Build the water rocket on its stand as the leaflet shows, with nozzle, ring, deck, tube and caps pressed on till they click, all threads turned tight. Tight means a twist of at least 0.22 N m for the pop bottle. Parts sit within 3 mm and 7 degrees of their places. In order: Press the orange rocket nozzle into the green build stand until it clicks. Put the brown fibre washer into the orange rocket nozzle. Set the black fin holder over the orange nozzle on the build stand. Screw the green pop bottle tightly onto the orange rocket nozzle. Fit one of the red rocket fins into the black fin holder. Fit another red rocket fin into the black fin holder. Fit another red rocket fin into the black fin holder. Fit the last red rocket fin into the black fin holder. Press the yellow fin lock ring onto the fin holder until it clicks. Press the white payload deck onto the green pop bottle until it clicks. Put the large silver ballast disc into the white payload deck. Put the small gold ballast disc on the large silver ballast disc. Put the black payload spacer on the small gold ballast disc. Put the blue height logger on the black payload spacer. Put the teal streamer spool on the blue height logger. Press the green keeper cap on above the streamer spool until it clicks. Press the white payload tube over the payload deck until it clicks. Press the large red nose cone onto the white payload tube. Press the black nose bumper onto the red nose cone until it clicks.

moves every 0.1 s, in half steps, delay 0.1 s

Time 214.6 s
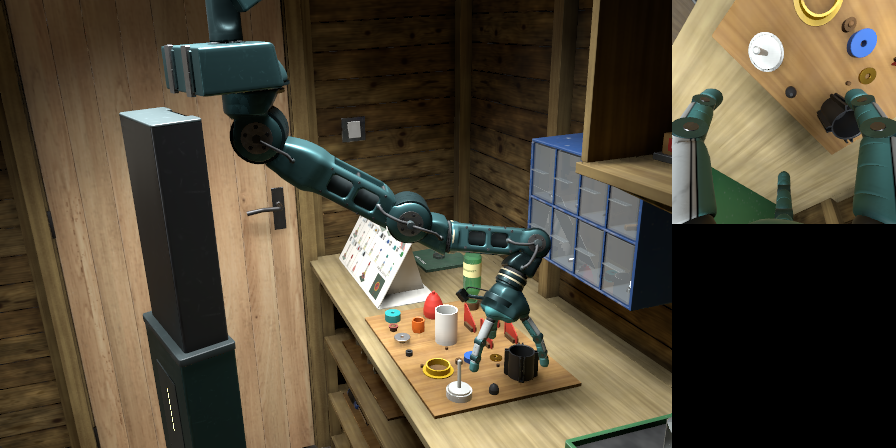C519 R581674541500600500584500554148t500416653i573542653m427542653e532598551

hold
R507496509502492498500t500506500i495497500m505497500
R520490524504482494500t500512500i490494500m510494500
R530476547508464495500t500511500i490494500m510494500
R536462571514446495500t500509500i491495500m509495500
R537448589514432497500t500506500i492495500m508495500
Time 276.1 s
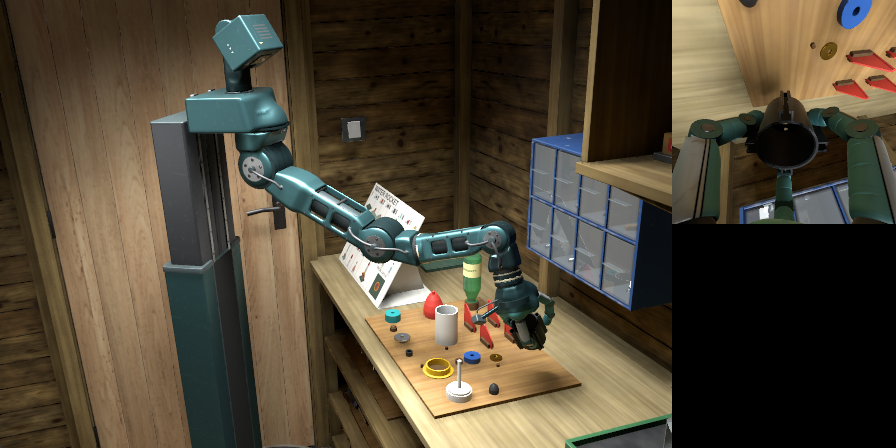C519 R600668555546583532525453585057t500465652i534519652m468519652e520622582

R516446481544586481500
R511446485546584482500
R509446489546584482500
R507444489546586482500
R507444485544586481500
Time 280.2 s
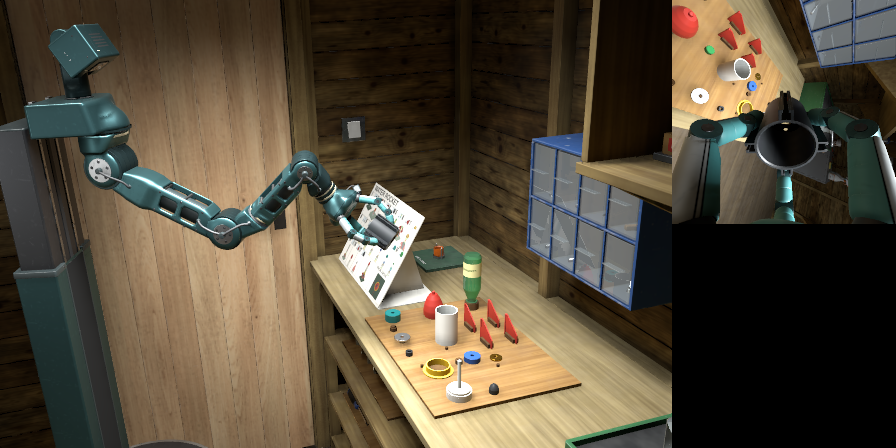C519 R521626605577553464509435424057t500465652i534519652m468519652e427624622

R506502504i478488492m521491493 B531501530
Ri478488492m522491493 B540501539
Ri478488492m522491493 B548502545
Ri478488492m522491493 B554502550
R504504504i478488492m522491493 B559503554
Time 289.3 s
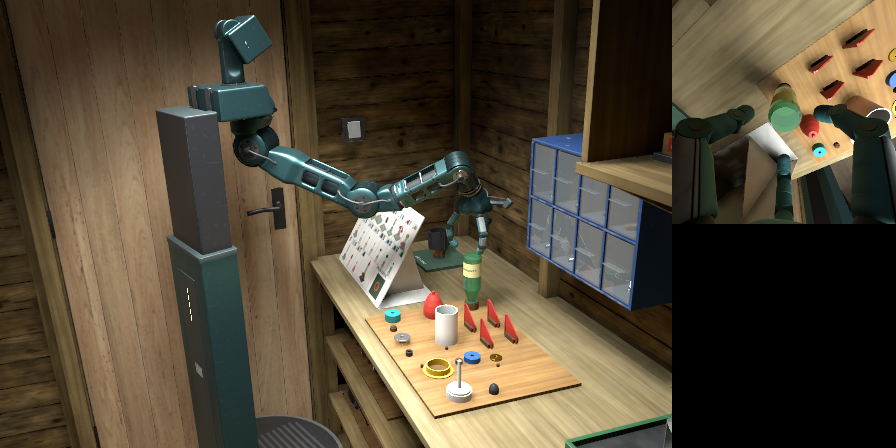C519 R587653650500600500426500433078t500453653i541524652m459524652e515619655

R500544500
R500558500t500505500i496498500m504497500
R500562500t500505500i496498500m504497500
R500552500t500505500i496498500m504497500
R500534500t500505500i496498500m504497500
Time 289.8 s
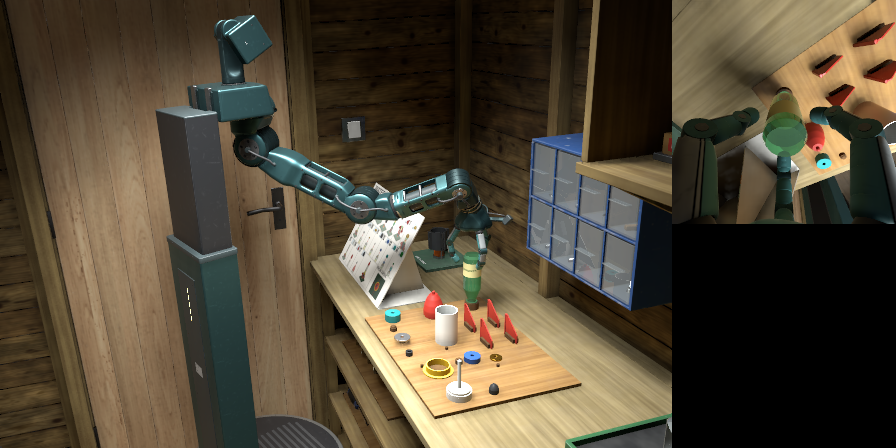C519 R587666650499600500426500433066t500460653i536521652m464521653e513623656

R500516502t500505500i496498500m504497500
Rt500505500i496498500m504497500
Rt500505500i496498500m505497500
Rt500505500i496498500m504497500
Rt500505500i496498500m504497500
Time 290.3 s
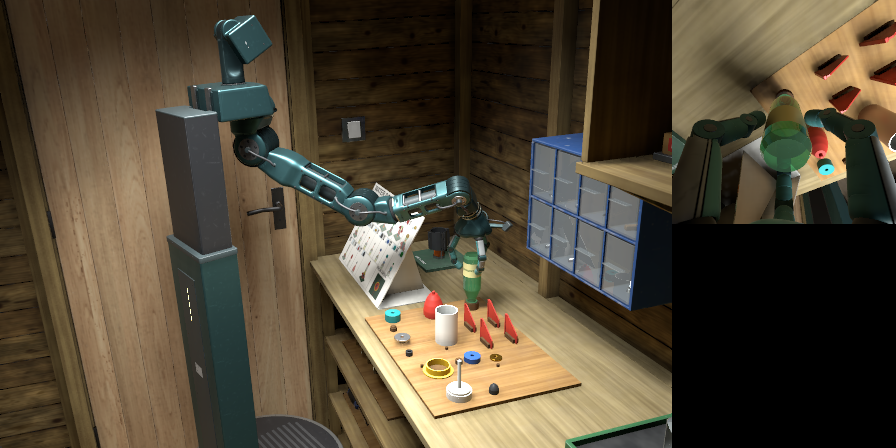C519 R587670650500600500426500433051t500468653i531518652m471517653e512625656

Rt500505500i496498500m504497500
R500496500t500501500i501500500m502499500
R500480500t500505498i494496498m506496498
R500460500t500510496i487493495m513493495
R503452510500498500500t500514494i482490493m517490492
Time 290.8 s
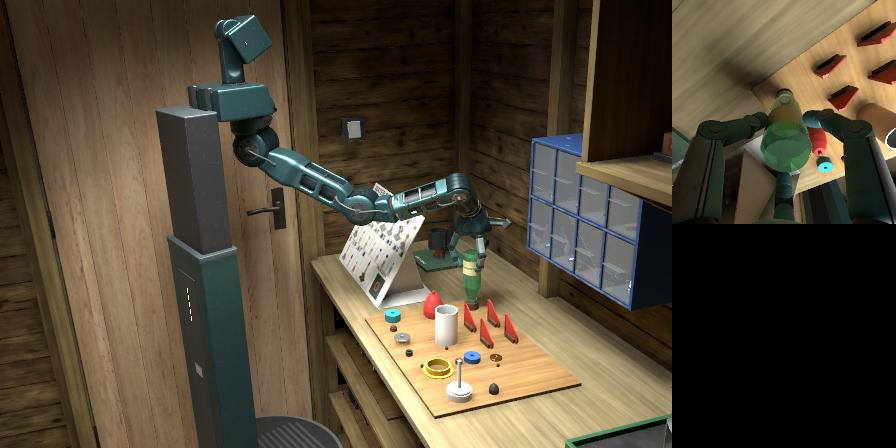C519 R587667650500600500426500433045t500471653i529517652m473515653e512624656

R506454527500494500500t500513495
R511462561500488500500m516491493
R517466592500484500500
R517470612500482500500
R514472622500480500500
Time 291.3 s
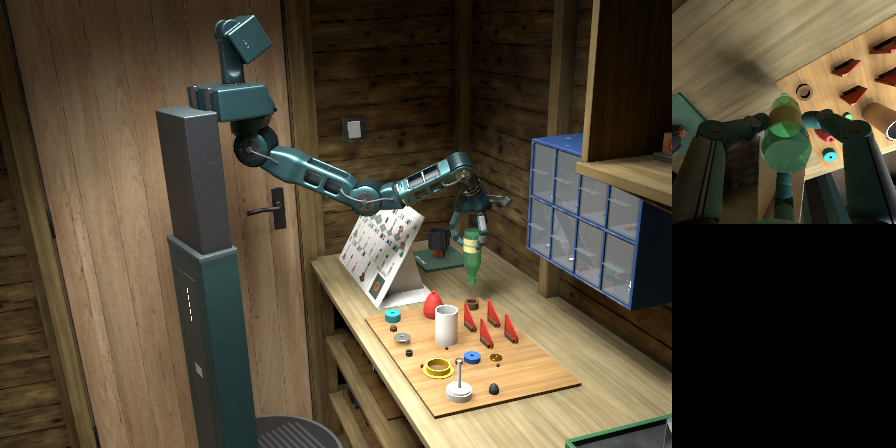C519 R590656666500600500433500426043t500472652i528516652m474515652e516620662

R508472625500478500500
R500472624502478500500
R494472624502480500500
R490472624500480500500
R484472625500478500500
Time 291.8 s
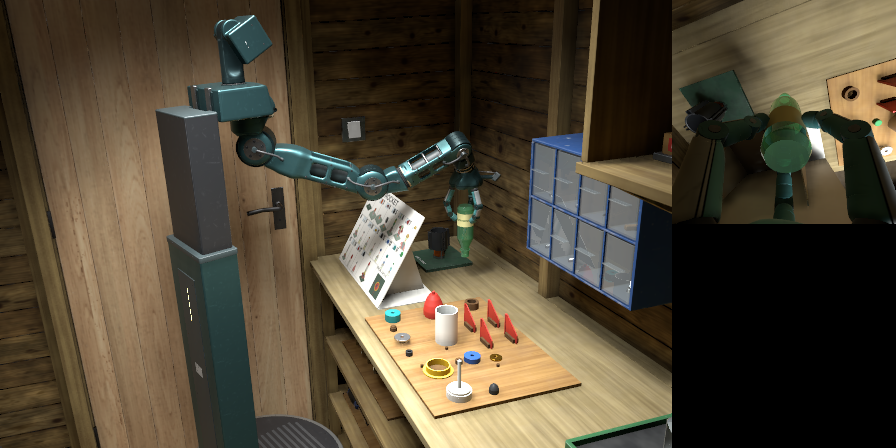C519 R591648700500600500449500414043t500472652i528516652m474515652e520614680

R476474622500478500500
R470472620502480500500
R467472616502480500500
R465476606500480500500
R467484592500484500500
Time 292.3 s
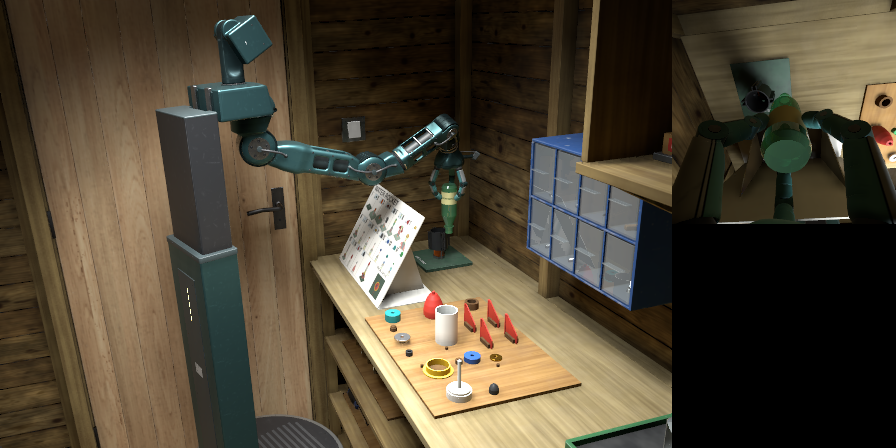C519 R584640733500600500468500405043t500472652i528516652m474515652e519608698

R475500562502490500500
R485512535502494500500
R495512514
hold
R500502498500500500500
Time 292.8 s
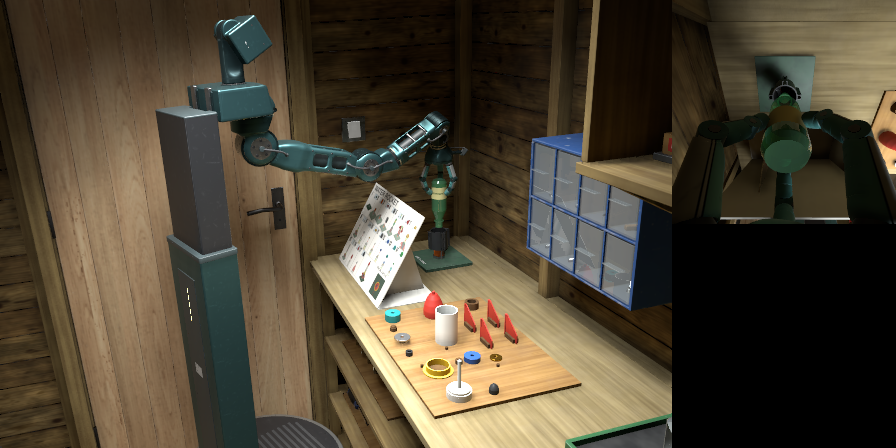C519 R579641746500600500475500403043t500472652i528516652m474515652e517607706

hold
hold
R500508500
R502518500
R502524500498500500500
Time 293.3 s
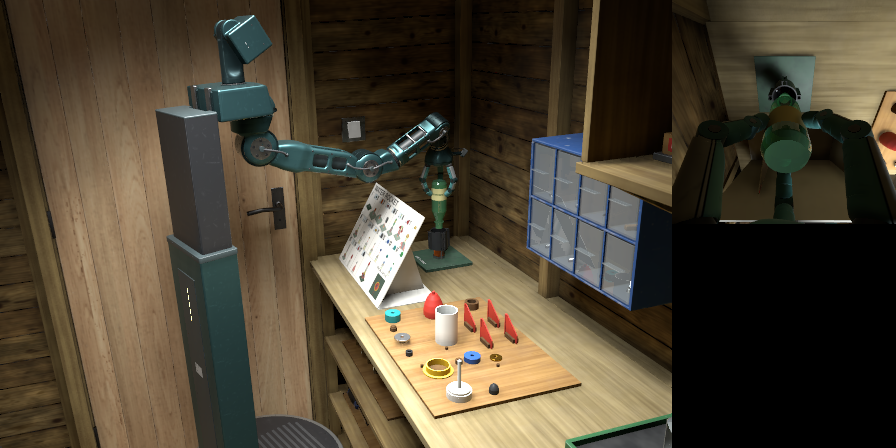C519 R579643746500600500475500403043t500472652i528516652m474515652e517608706

R500528500
R498544500
R500558500
R500564500
R500560500
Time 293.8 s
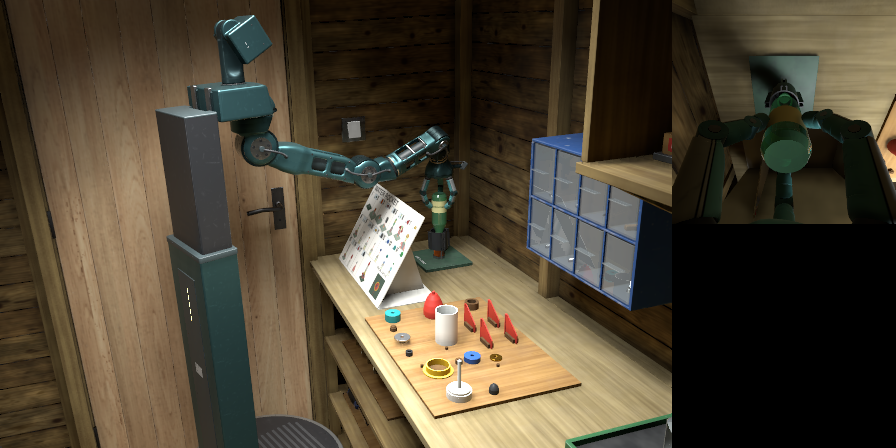C519 R579654746500600499475499403043t500472652i528516652m474515652e515612706

R500546500
R500526500
R500512500
hold
hold
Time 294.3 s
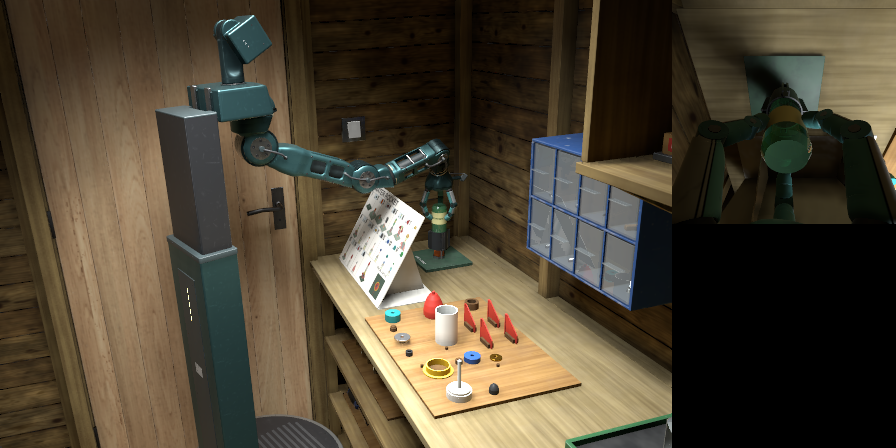C519 R579663746500600499475499403043t500472652i528516652m474515652e514616705

R500504500500512500500
R500504500500528500500
R500504500500544500500
R500506500500556500500
R500506500500562500500
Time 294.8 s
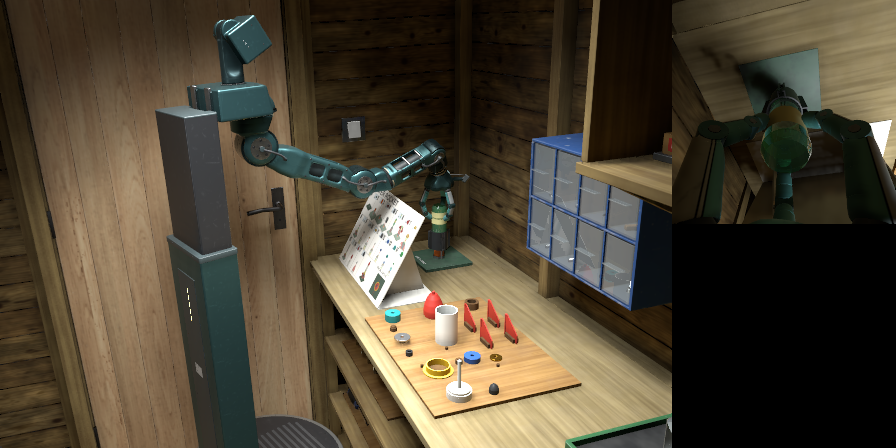C519 R579663746500600500452500412043t500472652i528516652m474515652e512620706

R500504500500560500500
R500504500500546500500
R500504500500532500500
hold
R498504500500506502500
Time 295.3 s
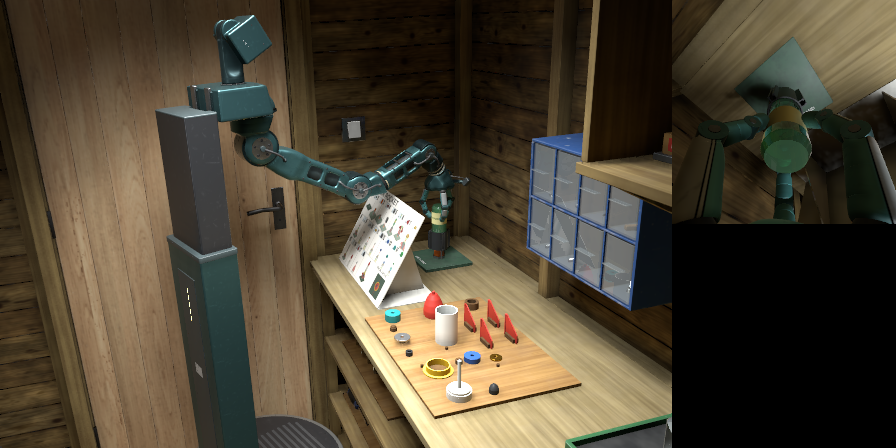C519 R579663746500600500420500440043t500472652i528516652m474515652e508625708

hold
hold
R500504500498500500500t500509497i488493496m512494496
R500502500t500503499i496497499m504498499
Rt500499500i501500500m499500500
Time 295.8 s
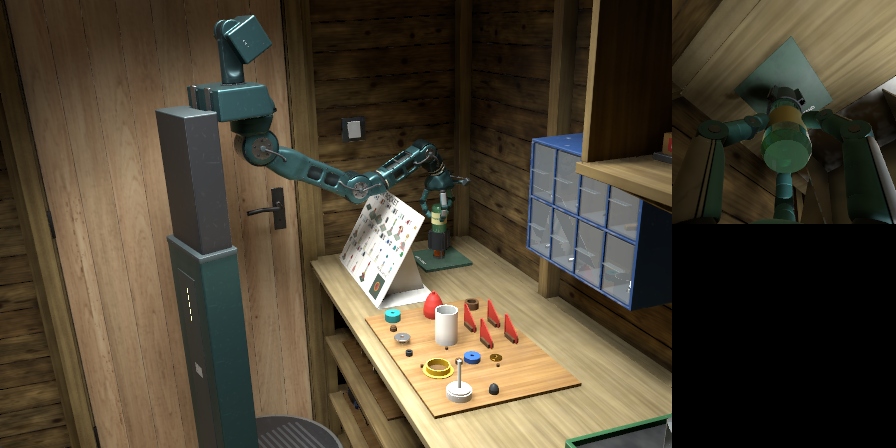C519 R579663746500600500420500440043t500472652i528516652m474515652e508625708

R500502500500498500500t500499500
R500502500498486500500t500498500i501501500m499501500
R498502502494468500500t500498500i502501500m498501500
R498500502492446497500t500493500i505503500m495503500
R498498502490430495500t500490500i507504500m493504500
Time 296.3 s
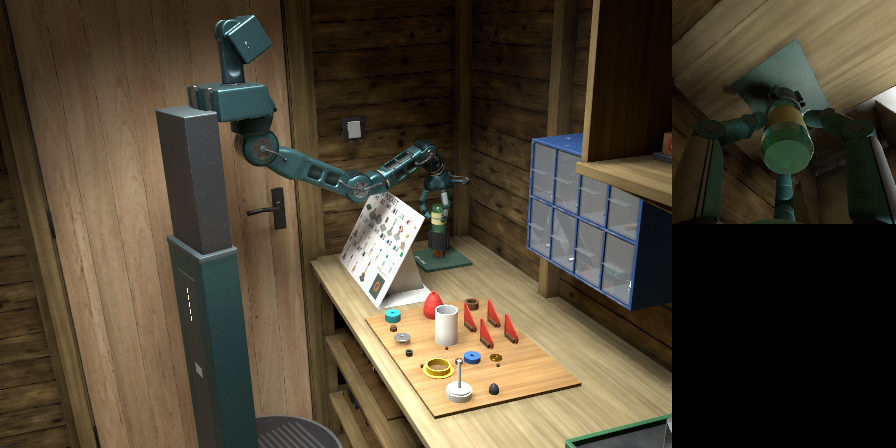C519 R579663746501600497431498427050t500468652i531518652m472516652e508624708

R498498500489418493500t500492500i505503500
R498498500489410489500i502501500
R498498500493408487500
R498500500495410488500
R498500498495410486500
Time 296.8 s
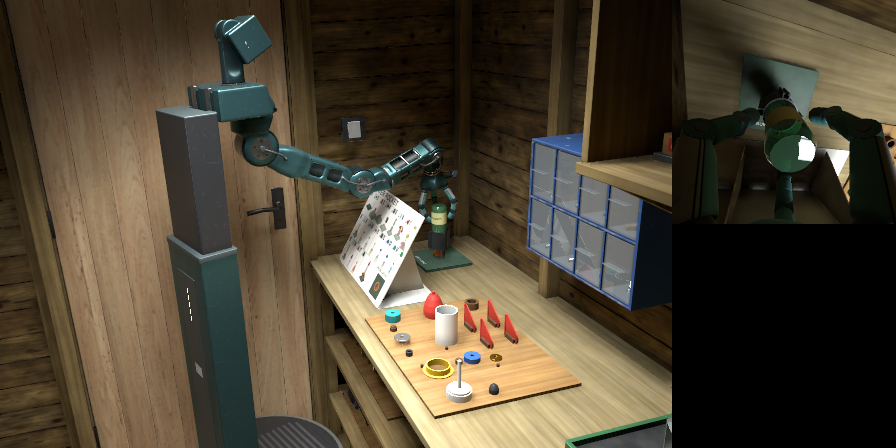C519 R578663746515599493505493400065t500459652i536521652m465520652e511620707

R498498496497408484500
R500498496501408486500
R500498496503410486500
R500500496505416486500
R500500498507426489500
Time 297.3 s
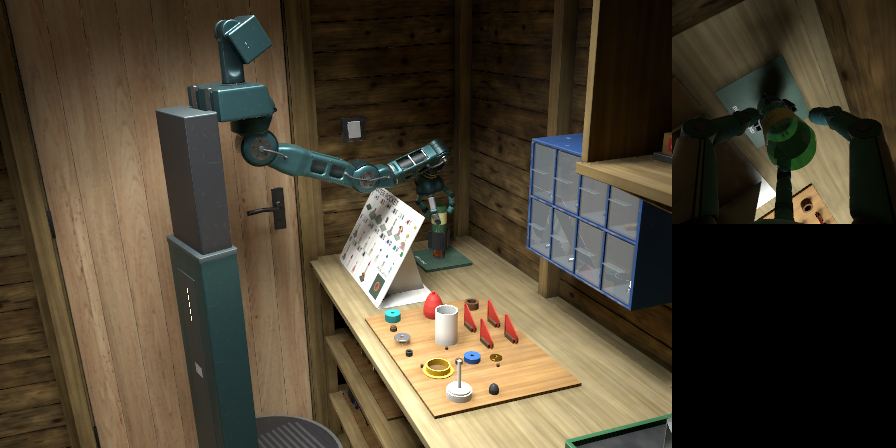C519 R578663745528595513577486438065t500459652i536521652m465520652e514616704

R500498498505444492500
R500500498504462496500
R500500500502480498500
hold
hold
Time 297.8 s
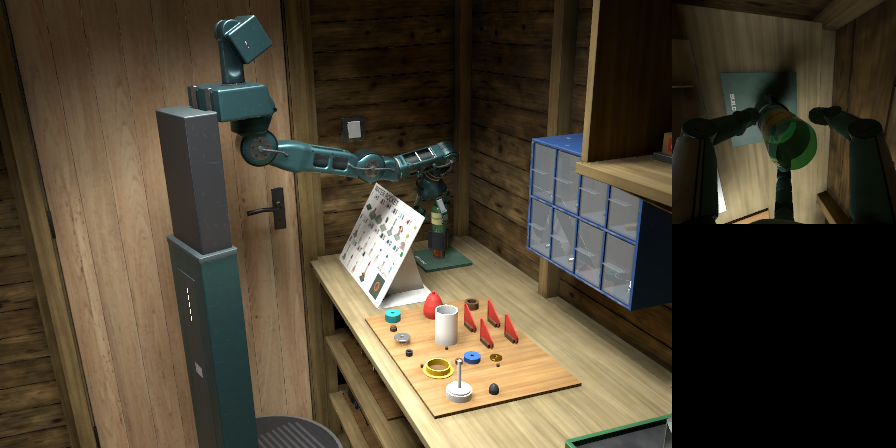C519 R578663745525593527594483472065t500459652i536521652m465520652e518607703

hold
R500500500t500505500i496498500m504498500
R500502500
Rt500505500i496498500m504498500
Rt500505500i496498500m504498500
Rt500505500i496498500m504498500
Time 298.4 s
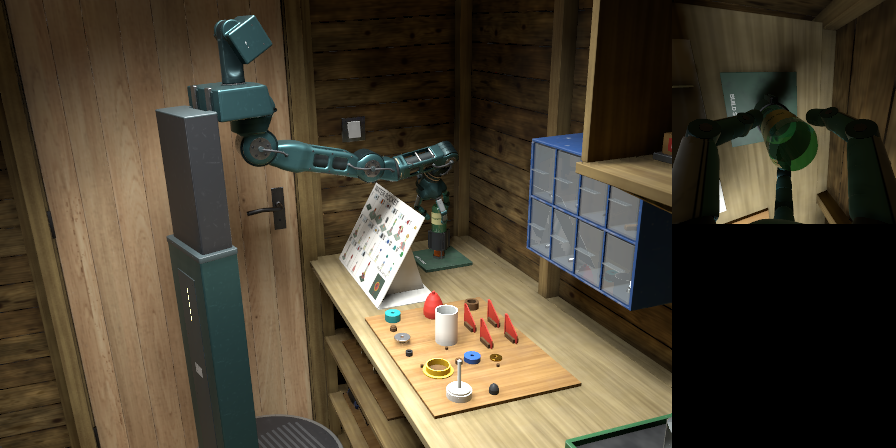C519 R578663745525593527594483471057t500464652i532519652m469518652e518607703

R500500500500502500500t500505500i496498500m504498500
R500500500500514500500t500504500i496498500m499500500
R500500502500532500500t500499500i499500500
R498502504500552500500t500505498i495497498m507496498
R498502504500568500500t500510497i489493496m515492495
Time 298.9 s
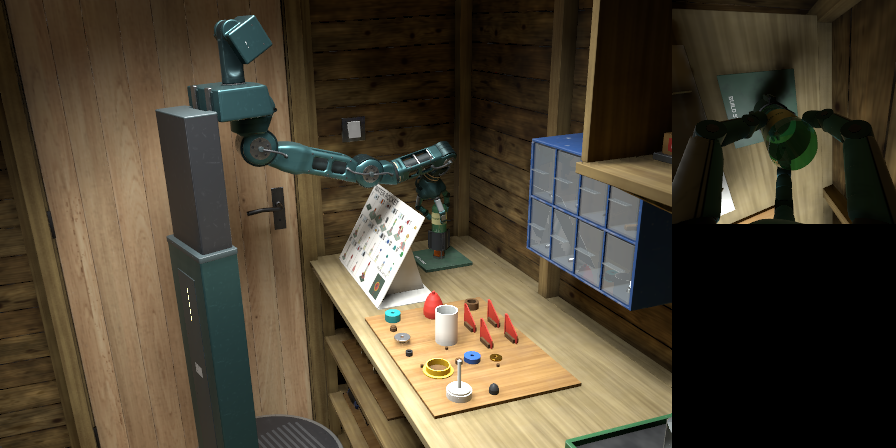C519 R578663745528593524590483460050t500469653i529517652m469518653e516613703

R498502504500580500500t500513496i484491494m519489493
R498502506500588500500t500512496i484491494
R498502506500590500500
R500502504502592500500i485492494
R502502504500592498500
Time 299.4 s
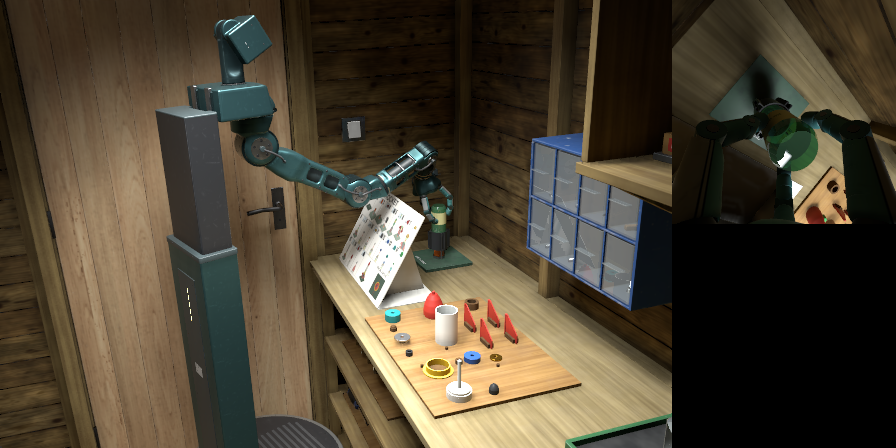C519 R578663746536593498538483409045t500471652i527516652m472516652e507628706

R502502504500590498500
R502500504500590500500
R502500504500590500500
R504502504500582498500
R502500504500572498500
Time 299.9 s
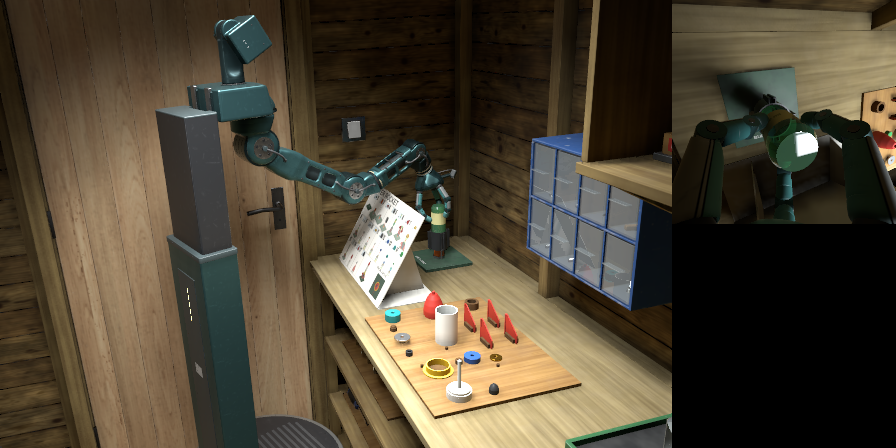C519 R579663746522593471456483412045t500471652i527516652m472516652e504626715

R502500502500554500500
R502500500500536500500
R500500500500520500500
hold
hold
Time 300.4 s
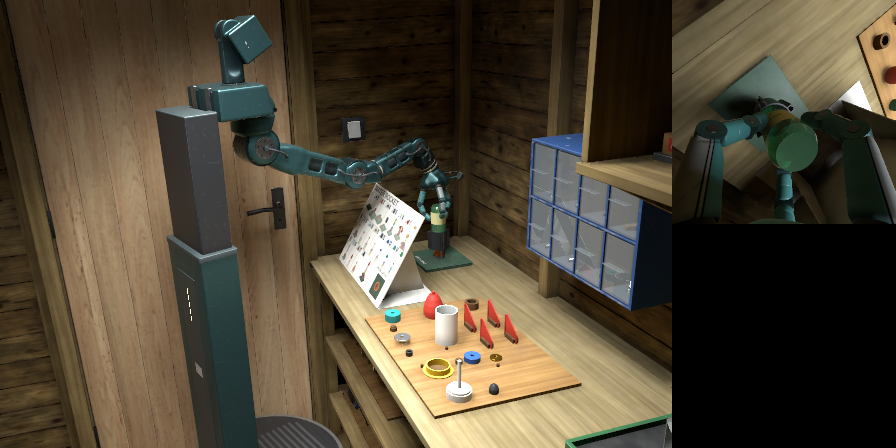C519 R579664746507593464422483440045t500471652i527515652m472516652e506616720

Rt500509497i489494496m513492495
R500498500t500503499i496498499m504497499
Rt500499500i501500500m499500500
R500498500500498500500t500499500
R498498500500484500500t500498500i501501500m499501500
R498500500500468500500t500498500i502501500m499501500
R496500498500450500500t500493500i505503500m495503500
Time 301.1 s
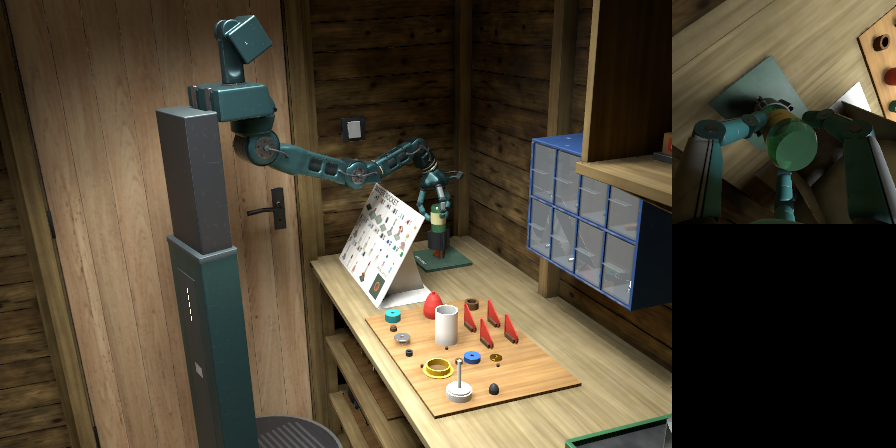C519 R579663746509593465425483436050t500468652i529517652m470517652e506618720

R496500496500432500500t500492500i507504500m494503500
R496500496500418500500i505503500m496502500
R496498496500412500500i502501500
R498498494500412500500t500499500
R500500496500410500500
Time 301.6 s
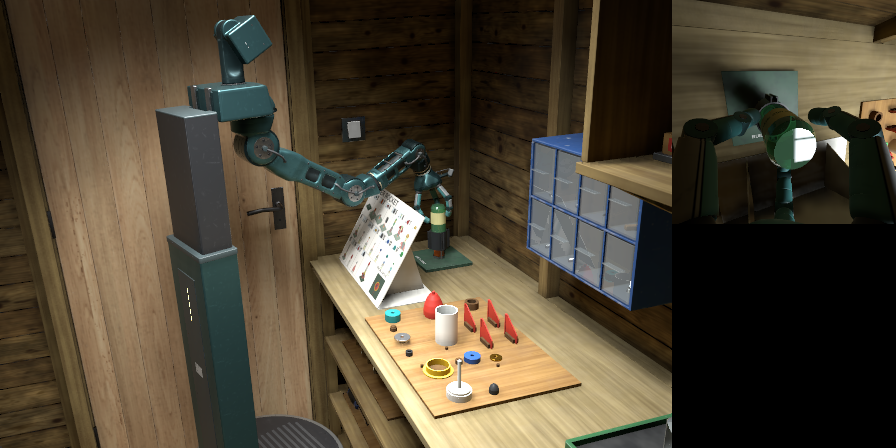C519 R578663746529593478480483404064t500460652i535520652m465520653e503629712

R500500496500410502500
R500500494500410502500
R502500494500410500500
R502498496500412500500
R504498496500418500500
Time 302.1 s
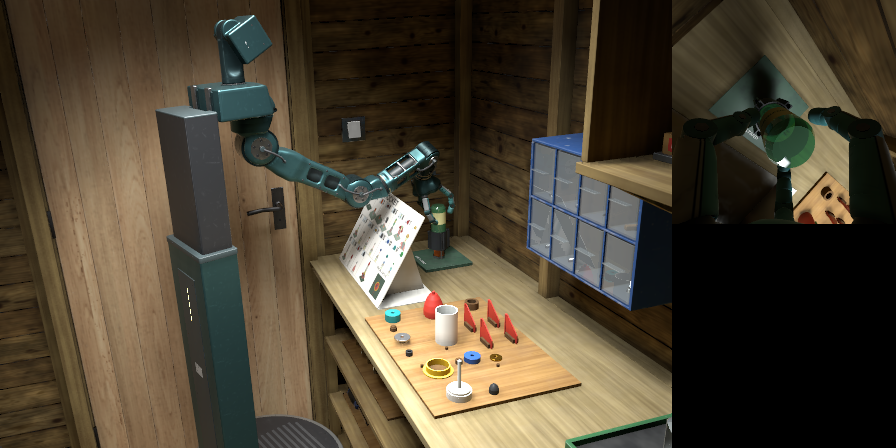C519 R578663745536593507560483422065t500460652i535520652m465520653e509626704

R504498496500426500500
R502498498500444500500
R500498500500464500500
R498500500498482500500
hold
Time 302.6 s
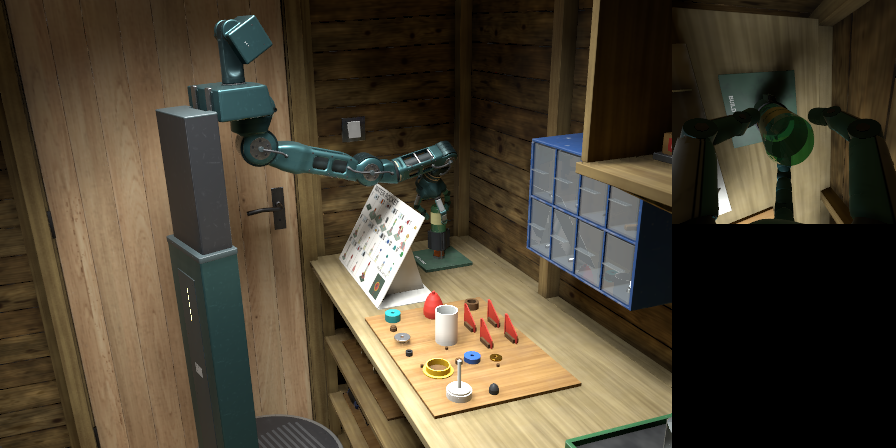C519 R578663745526593527594483469065t500460652i535520652m465520653e518609703

hold
hold
R502502500t500504500i496498500m504497500
hold
R500500500t500504500i496498500m504497500
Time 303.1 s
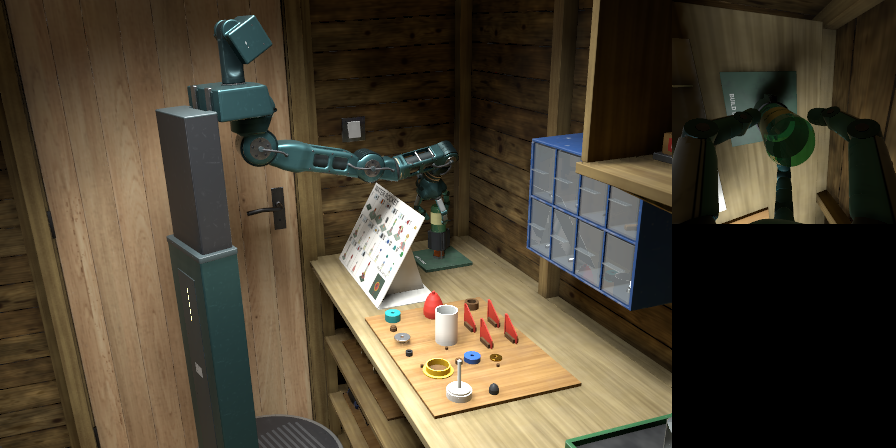C519 R578663745525593527594483471060t500462652i533519652m466519653e518607703

Rt500504500i496498500m504497500
Rt500504500i496498500m504497500
R500500500500502500500t500504500i496498500m504497500
R500500500500514500500t500499500i496498500m504497500
R500502502500530500500i501500500m504497500
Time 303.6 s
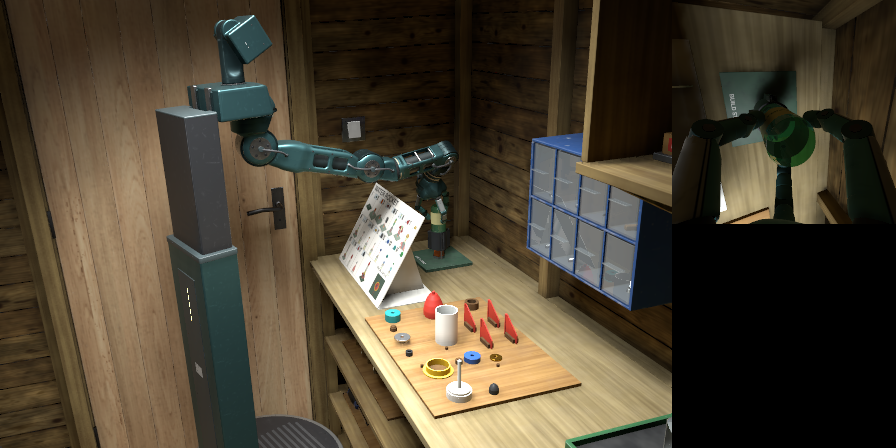C519 R578663745526593526594483470050t500466652i529517652m472516653e518607703

R498502504500552500500t500503499i497498499m503498499
R496500504502570500500t500510498i491495497m508495497
R496500506502582500500t500515496i485491495m514492494
R498500506500588500500t500515495i484491494m516491493
R500500506500590500500
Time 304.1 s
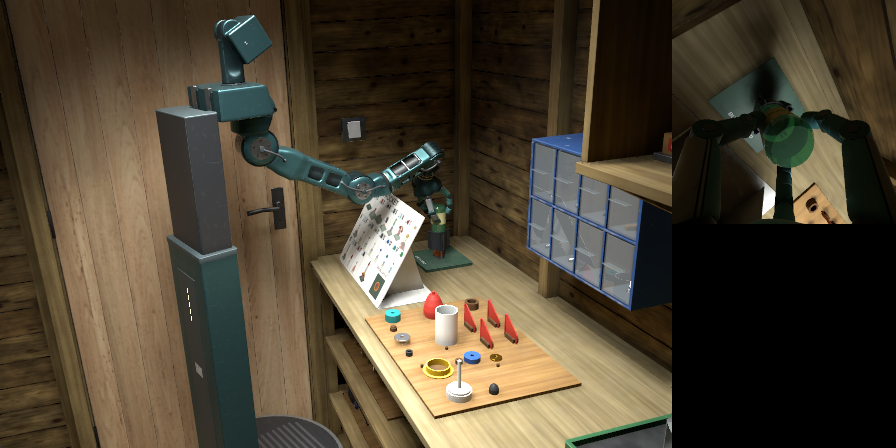C519 R578663745536593507560483422046t500467652i527515652m474515652e510624704

R500500504500590500500i486492494
R502500504500590498500
R502500504500590498500m515491493
R502500504500590500500
R504500504500590500500
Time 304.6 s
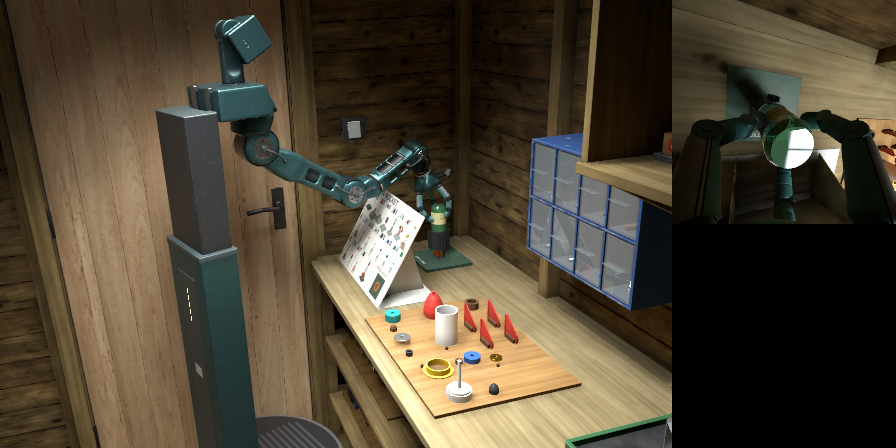C519 R578663746529593477480483404045t500467652i526515652m475515652e504629711

R504500504500584498500
R502498502500574498500
R502498502500554498500
R502498500500536500500i487491495m514490494
R500498500500518500500i487491495m514490494
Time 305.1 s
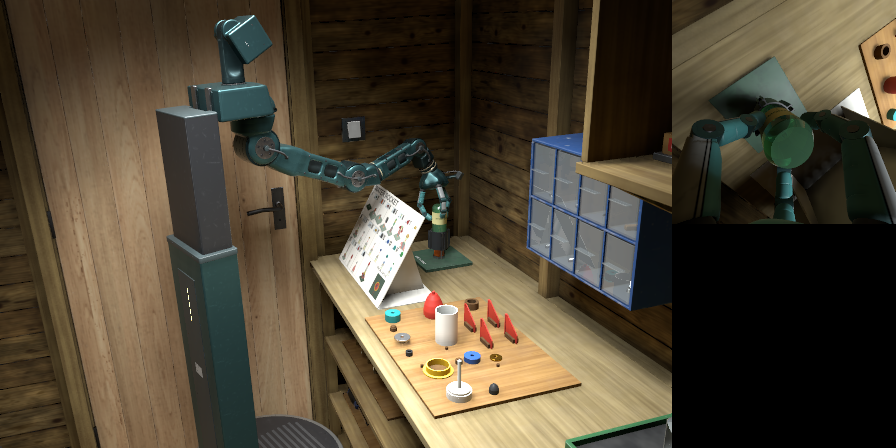C519 R579663746509593464425483436045t500467652i526515652m475515652e505619719

Ri487491495m514490494
Ri487491495m514490494
Ri487491495m514490494
Ri487491495m514490494
Ri487491495m514490494
Ri487491495m514490494
R498498500i487490495m514489494
Ri487490495m514489494
Ri487490495m514489494
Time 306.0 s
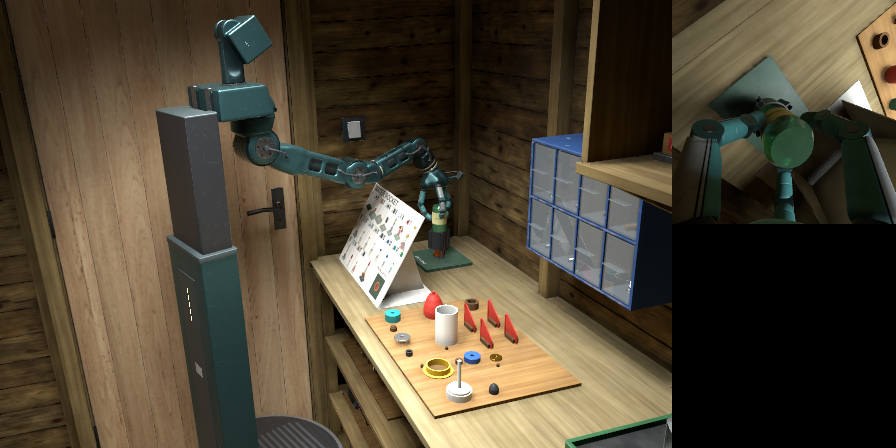C519 R579663746508593464422483440045t500467652i526515652m475515652e506617720

Ri487490494m514489493
Ri487490494m514489493
R500496500t500507498i493495498m507494497
Rt500501500i500500501m500500501
Rt500499500i501500500m499500500
R498496500t500499500i501501500m499501500
R498498500500492500500t500498499i502501499m499501499
R498500500500478500500t500498499m498501499
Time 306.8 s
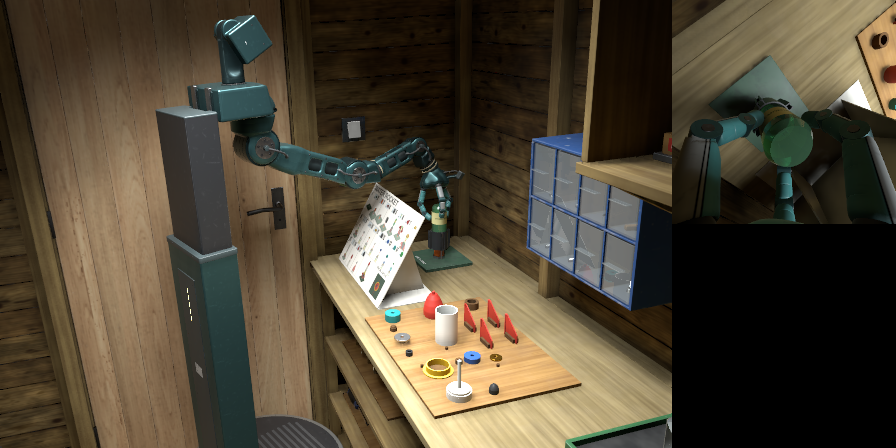C519 R579663746508593464422483440049t500465653i528516652m473516653e506616720

R498500498500460500500t500493500i506504500m492504500
R496500498500440500500t500495500
R496500496500424500500
R496500496500416502500i503502500
R496500496500412502500
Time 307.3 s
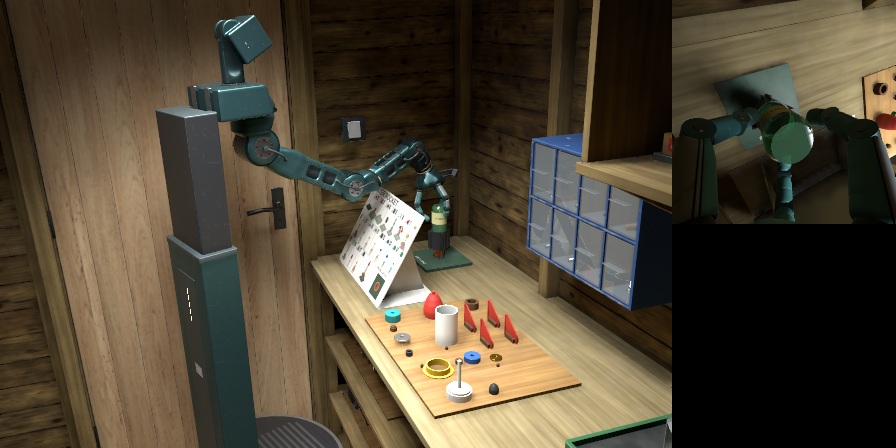C519 R578663746523593471456483412063t500459652i534519652m466520653e503626715

R498500494500410500500
R500500494500410500500t500501501
R500500494500410502500
R502500496500410502500
R502500496500410500500
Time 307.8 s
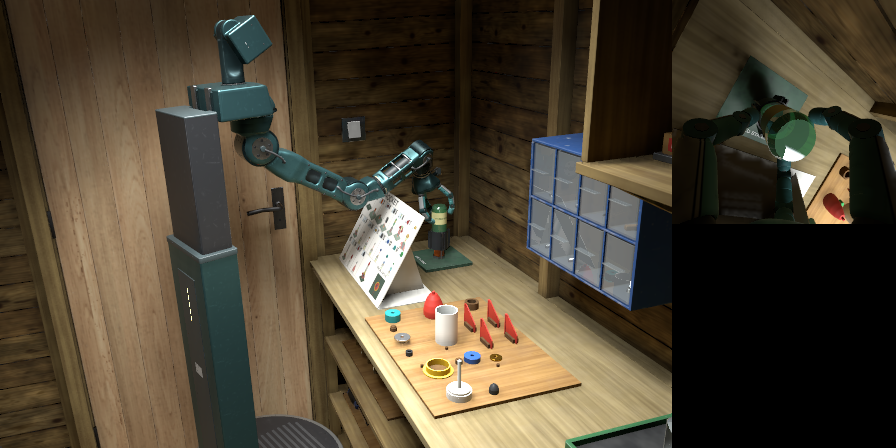C519 R578663745537593498538483409065t500459653i536521652m465520653e507628706

R502500496500414500500
R504498496500420500500
R502498498500434500500
R500498498500454500500
R500500500500474502500
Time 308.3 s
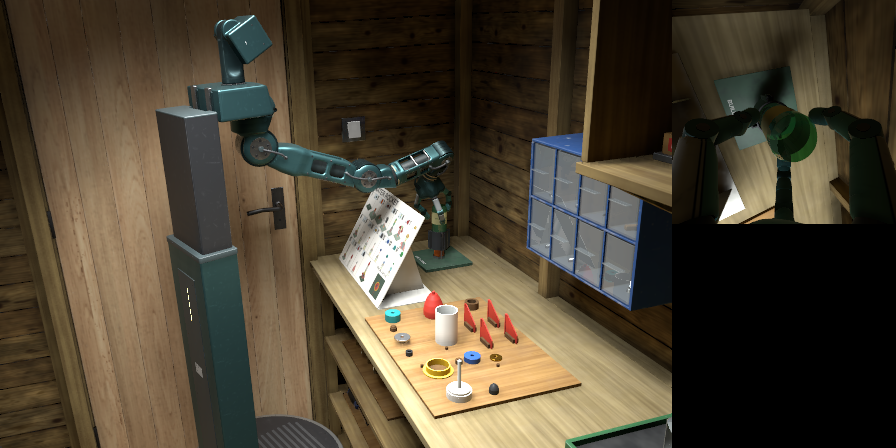C519 R578663745528593524590483460065t500460653i536521652m465520653e516613703

R500500500500490500500
hold
hold
hold
hold
hold
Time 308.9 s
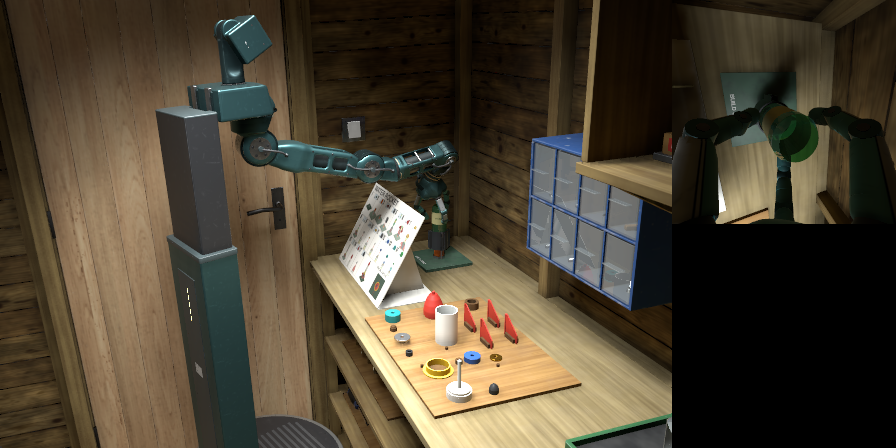C519 R578663745525593527594483471065t500460653i536521652m465520653e518608703

hold
R500502500
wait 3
Rt500506500i496498501m504497500
R500502500
Rt500506500i496498500m504497500
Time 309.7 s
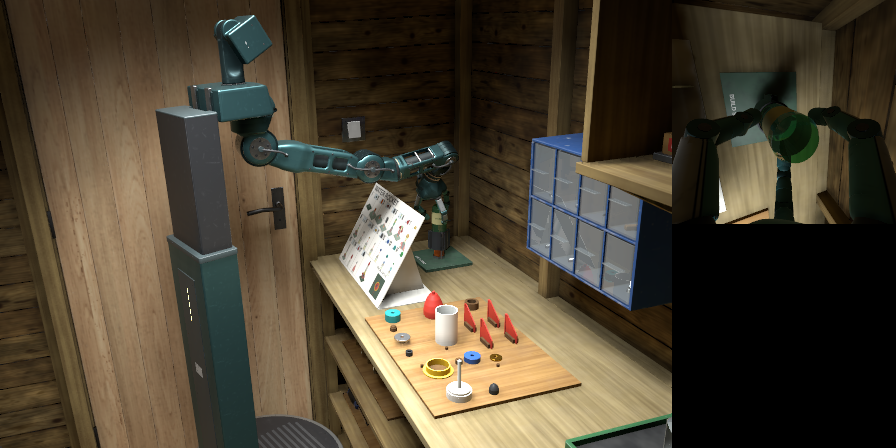C519 R578663745525593527594483471060t500463653i534520653m467519653e518608703

Rt500506500i499499500m504497500
Rt500506500m504497500
R500500500500502500500t500506500m504497500
R500500500500514500500t500501500m504497500
R500500502500530500500t500500499m504497500
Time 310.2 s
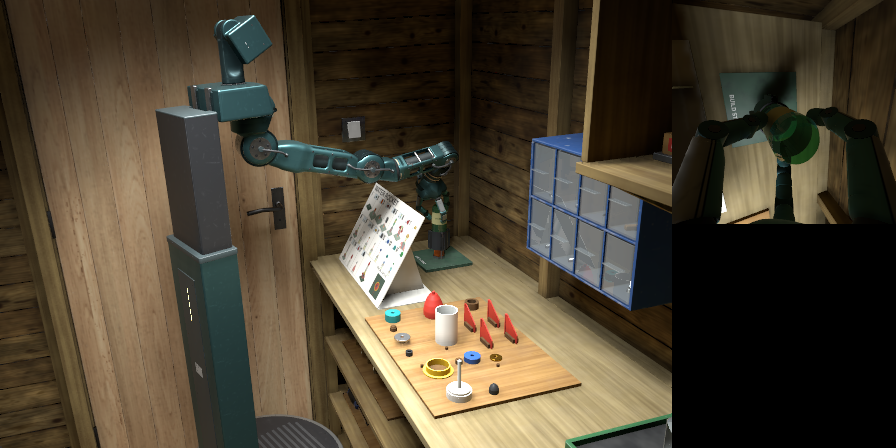C519 R578663745526593527594483469050t500470653i533519653m473516653e518608703

R498500504500552500500t500506498i494496498m504498498
R498500504500570500500t500512496i487493496m509495496
R498500506500582500500t500516494i482489493m515491493
R498500504500588500500t500516494
R500500504500590500500i483490494
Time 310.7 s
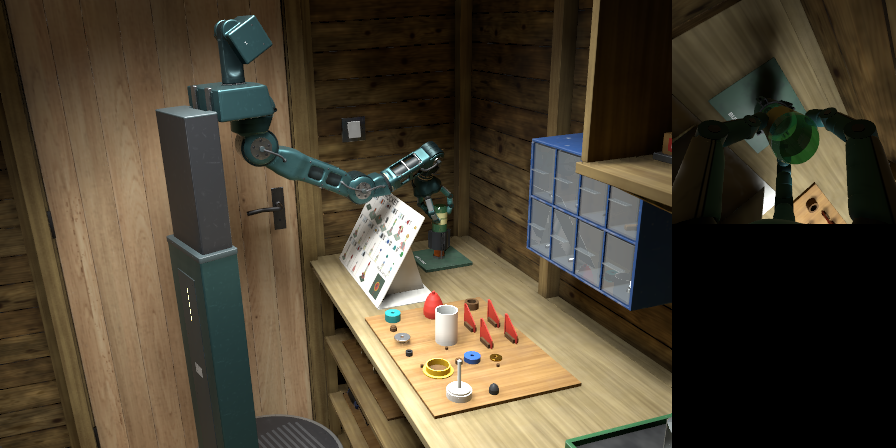C519 R578663746536593507560483422046t500471652i531518652m475514652e510624704

R500498504500590500500
R500500504500590498500
R502500504500590498500
R502498504500590498500
R502498502500590500500
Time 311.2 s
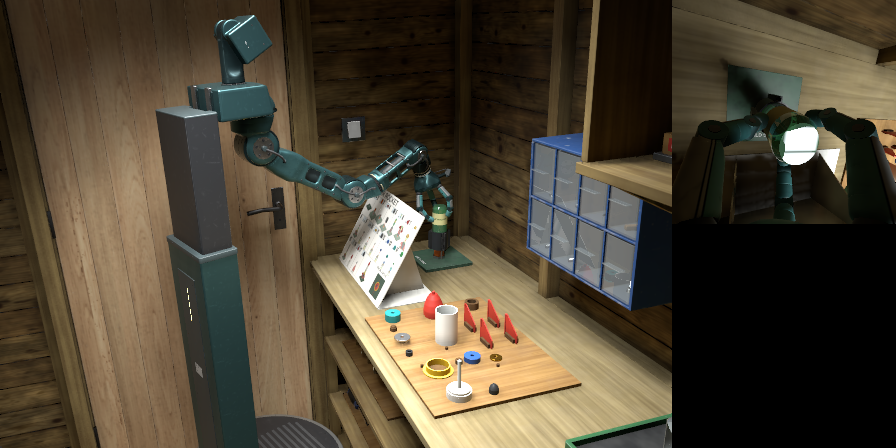C519 R578663746529593477480483404045t500471652i531518652m475514652e504629711

R504500502500584500500
R502498502500574498500
R500498500500554498500
R500498500500536500500t500515495i484490495m514491494
R500498500500518500500i484489495m514491494
